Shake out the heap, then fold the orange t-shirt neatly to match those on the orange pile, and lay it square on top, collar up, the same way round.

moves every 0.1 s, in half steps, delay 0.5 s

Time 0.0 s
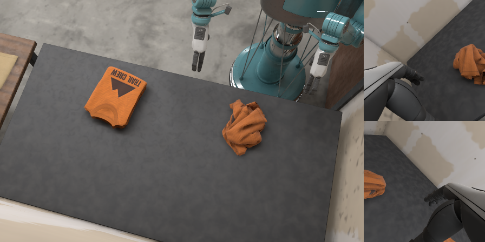C572 R515804418500600500480500402096t515488623i521606624m504606625e500788504 L617818401500600500520500598096t515512623i521394624m504394625e667821450

hold
B502497500
B508490500
B517481500
B524472500
B530464500
B535458501
B539454501
B540453500
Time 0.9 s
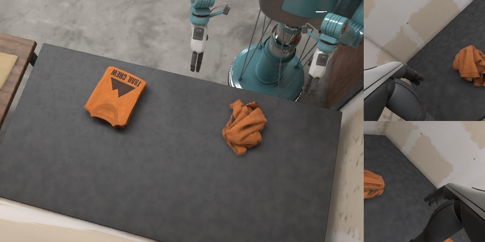C572 R513804417500600500480500402096t515488623i521606624m504606625e498788503 L614818400500600500520500598096t515512623i521394624m504394625e665821449

B539454500
B536456500
B533461500
B528468500
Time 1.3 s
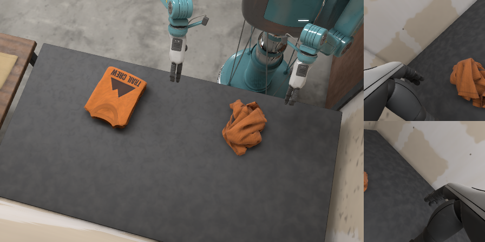C572 R493804406500600500480500402096t515488623i521606624m504606625e480788494 L595818390500600500520500598096t515512623i521394624m504394625e648821440

B521475500
B513484500
hold
hold
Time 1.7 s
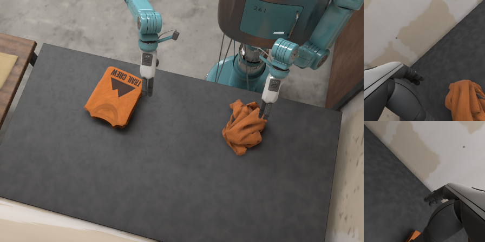C572 R469804393500600500480500402096t515488623i521606624m504606625e456788481 L571818377500600500520500598096t515512623i521394624m504394625e624821427

hold
hold
hold
hold
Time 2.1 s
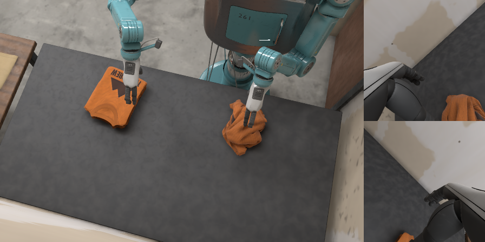C572 R458805387500600500480500402096t515488623i521606624m504606625e443788473 L559818370500600500520500598096t515512623i521394624m504394625e610821419

hold
L496502502500508500500t500498501i500502501m500502500
L488506501500516500500t500493501i500507501m500508500e515498489
L480510503500526500500t500489501i500511501m500512500e529496478
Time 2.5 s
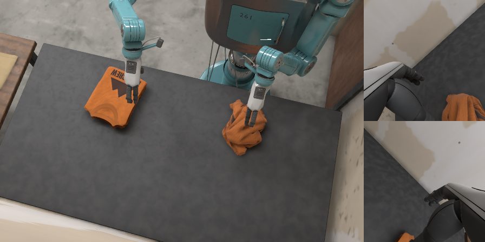C572 R459804387500600500480500402096t515488623i521606624m504606625e443788473 L560818371500600500520500598096t515512623i521394624m504394625e611821419

L478514503500534500500t500488500i500513500m500512500e536494474
L476518503500538500500t500488500i500511500m500512500e538494474
L476520503500538502500t500488500i500511500m500512500e540492472
L478522503500538502500t500486500i500512500m500512500e540490472
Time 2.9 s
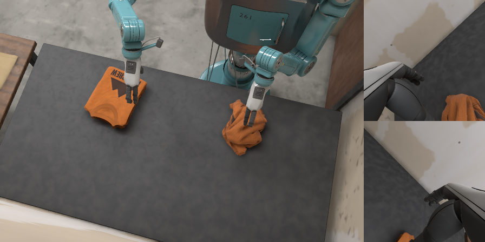C572 R459804387500600500480500402096t515488623i521606624m504606625e443788473 L559819371500600500524500597096t515511623i521396625m504395625e611821419

L478524503500536500500t500487500i500512500m500512500e540486474
L480528503500536500500t500489500i500512500m500512500e538484474
L480530503502538502500t500490500i500505500m500511500e538482472
L482532503502538502500t500498500i500505500m500505500e536482474
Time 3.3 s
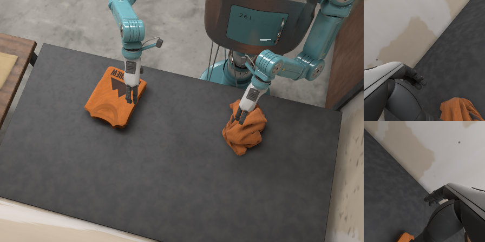C572 R459804387500600500480500402096t515488623i521606624m504606625e443788473 L554822371501600500547500588071t515496624i521411625m504410625e617819414

L482532503500538500500t500498500i500504500m500503500e525486481
L484532503500538500500t500501500i500501500
L484534503500536502500t500492499i500505499m500504499
L486536501500536502500t500499500i500501500m500501500
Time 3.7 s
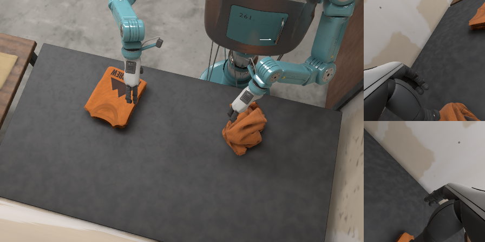C572 R459804387500600500480500402096t515488623i521606624m504606625e443788473 L550827372501600500570500572041t515482624i521426626m504425625e625816408

L488538501500538500500t500496499i500504499m500502499
L488538501500538500500t500501500i500499500m500499500
L488540501500536500500
L490540503500536500500
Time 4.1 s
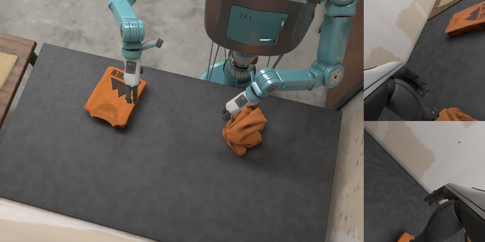C572 R459804387500600500480500402096t515488623i521606624m504606625e443788473 L546834373500600500587500550035t515479624i521429626m504430625e631813404

L490540501500538500500
L492544502500538500500
L492548502500538500500
L492552502500538502500
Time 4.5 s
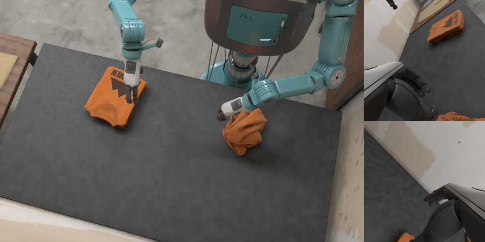C572 R459804387500600500480500402096t515488623i521606624m504606625e443788473 L543843373500600500597500524029t515475624i521431625m504431625e632812402

L494554502500536500500
L496550502500532500500
L496542502500528500500
L498532500500520500500
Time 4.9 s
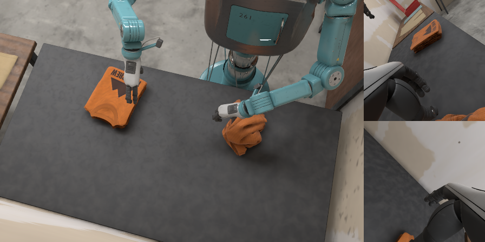C572 R459804387500600500480500402096t515488623i521606624m504606625e443788473 L541852374500600500600500496031t515476624i521430625m504431625e629811401

L500524500500514500500
L500514500
hold
hold
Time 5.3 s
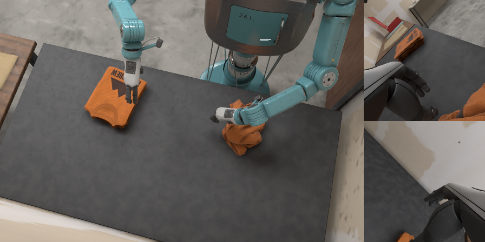C572 R459804387500600500480500402096t515488623i521606624m504606625e443788473 L540864374500600500595500469031t515476624i521430625m504431625e622809400

L500508500498500500500
L502518500
L502528500
L502534498
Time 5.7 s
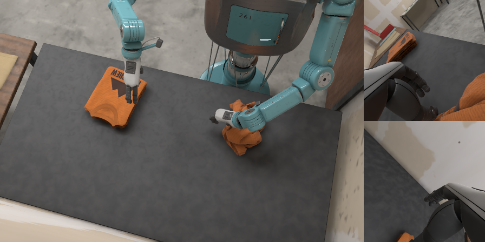C572 R459804387500600500480500402096t515488623i521606624m504606625e443788473 L540867374500600501593500463031t515476624i521430625m504431625e620809400

L504536498
L506536498
L506532498
L506526498
L506520498
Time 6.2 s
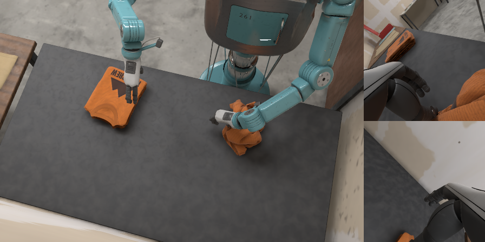C572 R459804387500600500480500402096t515488623i521606624m504606625e443788473 L540871374500600500593500463031t515476624i521430625m504431625e619810400

L504514500
L504510500
Lt499501501
Lt499502501
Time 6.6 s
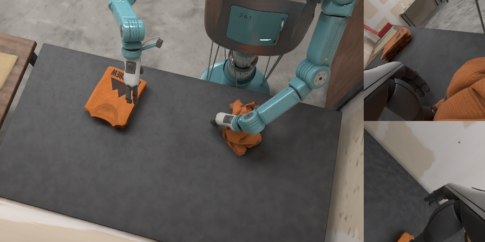C572 R459804387500600500480500402096t515488623i521606624m504606625e443788473 L541878373500600500593500463031t515476624i521430625m504431625e617811402

hold
Lt499502501
hold
Lt499500501i500501501m500501501
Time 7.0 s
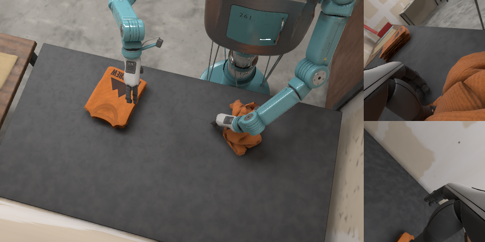C572 R459804388500600500480500402096t515488623i521606624m504606625e443788473 L542880373500600499593500463030t515475624i521430625m504431625e616811402

Lt500496500i500504500m500504500
Lt500495500
Lt500495500i500506500m500505500
Lt500495500m500505500
Lt499500500i500504500
Lt500501500i500506500m500505500
Li500506500m500505500
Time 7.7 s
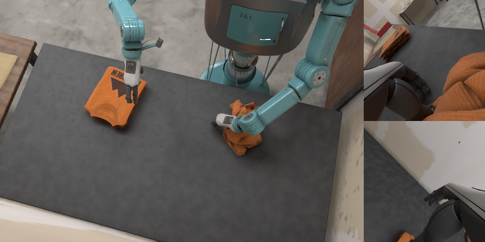C572 R459804388500600500480500402096t515488623i521606624m504606625e443788473 L542880373500600499593499463027t515474625i521432625m504433625e616811402

Li500505500m500505500
Li500506500m500505500
Li500506500m500505500
Li500506500m500505500
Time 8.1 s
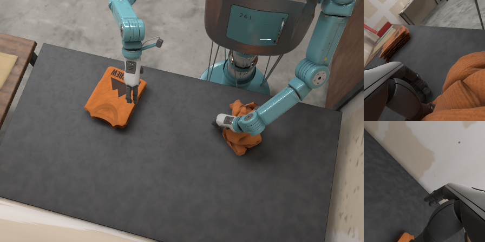C572 R459804388500600500480500402096t515488623i521606624m504606625e443788473 L542880373500600499593499463019t515472625i521438625m504438625e616811402

Li500507499m500505500
Li500506498m500505500
Lm500505500
Lt500492499i500504499m500502499
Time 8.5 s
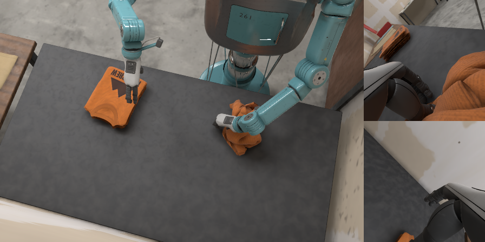C572 R459804388500600500480500402096t515488623i521606624m504606625e443788473 L542880373500600499593500463013t515473624i521444626m504444625e616811402

Lt502477493i498511495m500505496
Lt504464486i497520490m501509494
Lt505465483i498521488m501510494
Li499522487
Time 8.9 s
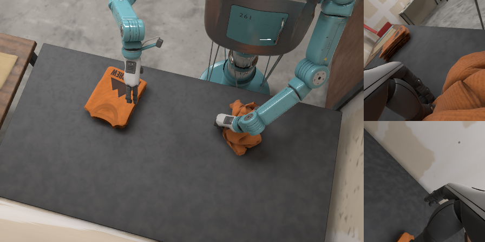C572 R459804388500600500480500402096t515488623i521606624m504606625e443788473 L542880373500600499593500463006t515472624i521453625m504450626e616811402

Lt506470485m499508496
Lt506470485m501508496
Lt507469485m501509496
Lt506469484
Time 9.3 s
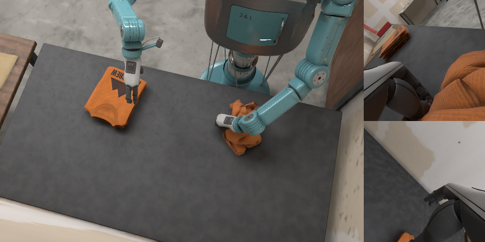C572 R459804387500600500480500402096t515488623i521606624m504606625e443788473 L542881373500600499593500463000t514462622i519456623m506455622e616811402

Lm501509495
Lt506468483
hold
hold
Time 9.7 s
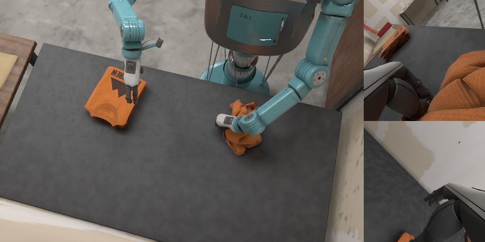C572 R459804387500600500480500402096t515488623i521606624m504606625e443788473 L542881373500600499593500463000t513461622i521456623m505457623e616811402

L498498502
L494486502498500500500
L490474501
L486466503t506469484
L484464503
L484464505502500500500
L484468503
L486474503t506471485i498518489m501505495
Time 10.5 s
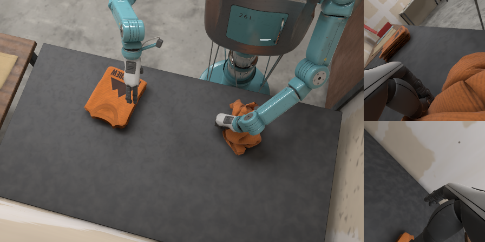C572 R459804387500600500480500402096t515488623i521606624m504606625e443788473 L541879373500600499593500463000t513459622i521456624m504457623e617811402

L490480503t506472485i498517489
L494486502t506473486i498517489m501504495
L496492500t505476487i498517490m502504497
Lt504484492i499513494m501502499
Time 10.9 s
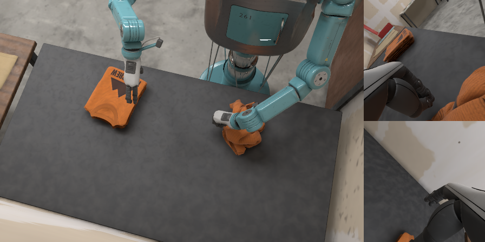C572 R459804387500600500480500402096t515488623i521606624m504606625e443788473 L538872374500600499593500463000t513459622i521455624m504457624e617810401

Lt502492496i500508497m500501500
Lt501500499i501503499m499498501
L500500502t500505501i502499501m499496502
L504496506t500510501i501492502m499490503
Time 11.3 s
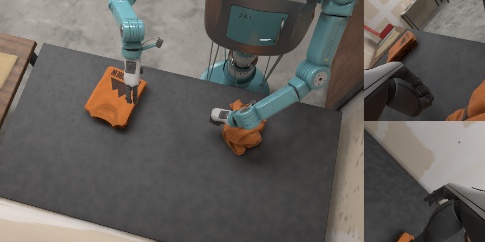C572 R459804387500600500480500402096t515488623i521606624m504606625e443788473 L536867375500600499593500463000t513457622i521453624m503455623e616809400

L509492513500496498500t500522503i502478504m498477504
L517488523500492500500t500531502i502466502m499468502
L522484529502488500500t500527501i500473500m501470499
L524484534502486500500i498480498
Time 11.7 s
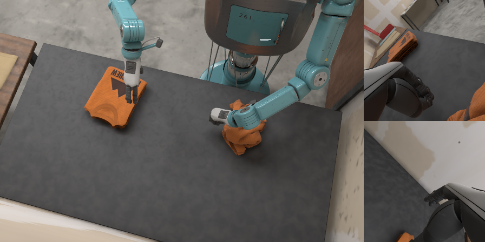C572 R459804387500600500480500402096t515488623i521606624m504606625e443788473 L536867375500600499593500463000t514458622i522452625m504453624e616809400

L524486532500486500500t501506499i497491497
L524490530500486500500
L524494530502486500500t501500500i499499499
L524498530502486500500
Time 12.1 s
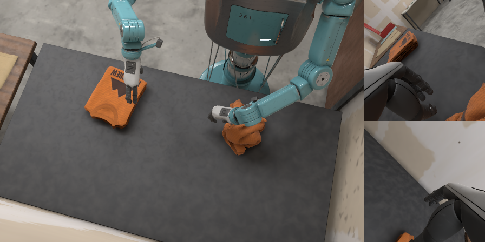C572 R459804387500600500480500402096t515488623i521606624m504606625e443788473 L538865378500600499594500467043t514483625i524426629m502426628e623811402

L524502530500486500500t500499501i500501500m501500500
L526504528500486500500e537508518
L528506530500486500500
L528508528500486500500
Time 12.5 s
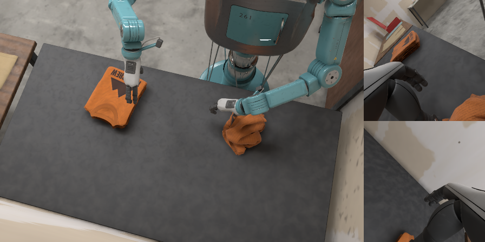C572 R459804387500600500480500402096t515488623i521606624m504606625e443788473 L543862384500600499597500476065t515493624i522413626m503413626e630814405

L525508526500486500500
L521510521500486500500
L517512517500486500500
L513512511500490498500
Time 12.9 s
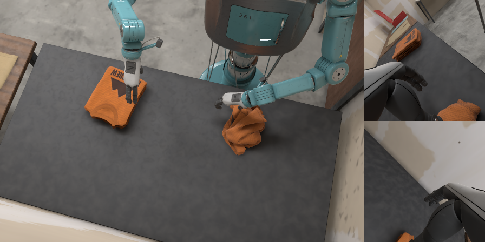C572 R459804387500600500480500402096t515488623i521606624m504606625e443788473 L548862390500600500599500486065t515493624i521413625m504413626e638817409

L508512506500492498500
L504516504
L504522502
L502526500
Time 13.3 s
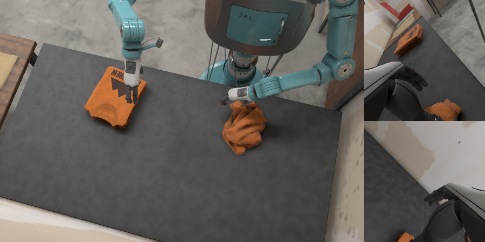C572 R459804387500600500480500402096t515488623i521606624m504606625e443788473 L553864396500600500600500497065t515493625i521414625m504413626e645819415

L502528500
L502530502
L502532502
L500530500
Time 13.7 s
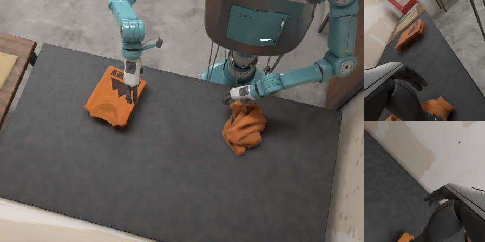C572 R459804387500600500480500402096t515488623i521606624m504606625e443788473 L555867398501600500600499503064t515493625i521414625m504413626e647820418

L500526500
L500522500
L500516500
L500508500
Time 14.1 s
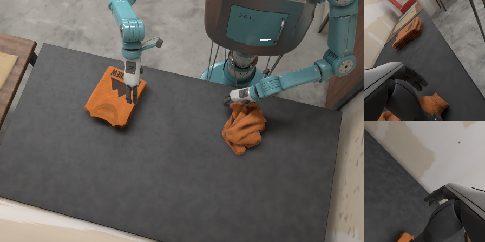C572 R459804387500600500480500402096t515488623i521606624m504606625e443788473 L556873398501600500600499503064t515493625i521414625m504413626e647821420

hold
hold
Li500502500m500502500
Lt500496500i500505500m500505500
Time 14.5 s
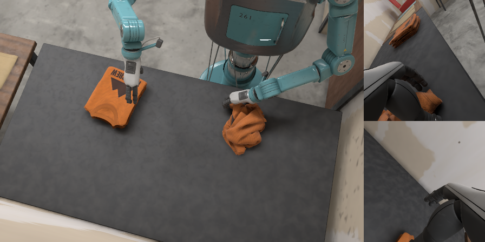C572 R459804387500600500480500402096t515488623i521606624m504606625e443788473 L556879398501600500600499503064t515493625i521414625m504413626e646821421

hold
Li500505500m500505500
Lt500497500i500505500m500505500
Lt500497500i500505500m500506500
Lt500496500i500505500m500506500
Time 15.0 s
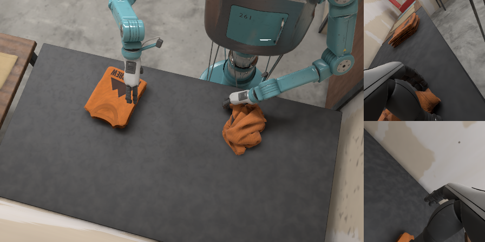C572 R459804387500600500480500402096t515488623i521606624m504606625e443788473 L556880398501600500600499503064t515493625i521415625m504414626e646822421

Lt500496500i500505500m500506500
Lt500496500i500505500m500506500
Lt500496500i500505500m500506500
Lt500496500i500505500m500506500
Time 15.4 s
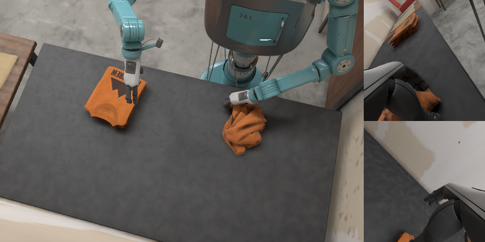C572 R459804387500600500480500402096t515488623i521606624m504606625e443788473 L556880398501600500600499503053t515488625i521421625m504420626e646822421

Lt500495500i500505500m500506500
Lt500495500i500505500m500506500
Lt500494500i500505500m500506500
Lt500494500i500505500m500506500
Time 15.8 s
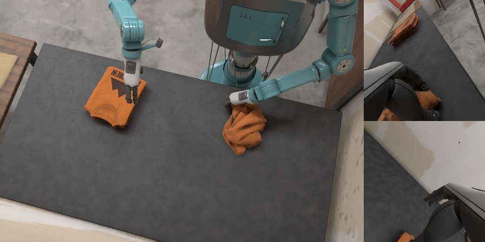C572 R459804387500600500480500402096t515488623i521606624m504606625e443788473 L556880398501600500600499503040t515483625i521428625m504429626e646822421

Lt500494500i500505500m500506500
Lt500494500i500506500m500506500
Lt500494500i500506500m500506500
Lt500494499i500506499m500507499
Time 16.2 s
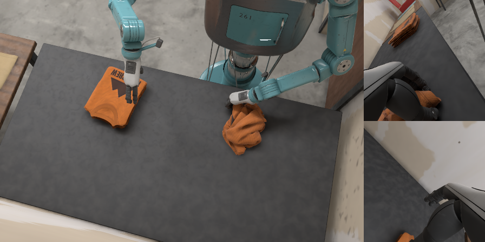C572 R459804387500600500480500402096t515488623i521606624m504606625e443788473 L556880398501600500600499503030t515479625i521433625m504435626e646822421

Lt500493500i500506500m500507499
Lt500493500i500506500m500507499
Li500505500m500506500
L500502500t500492499i500507499m500506499
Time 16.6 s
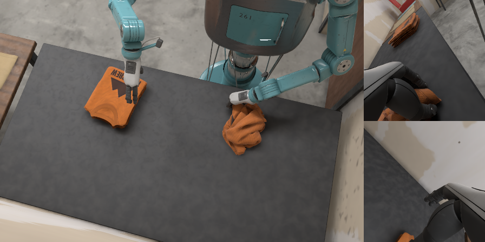C572 R459804387500600500480500402096t515488623i521606624m504606625e443788473 L556880398501600500600499503017t515472625i521439626m504442626e646822421

Lt500491499i500506499
Lt500496499i500506499
Lt501483495i499509497m500507497
Lt503468487i497519492m501512494
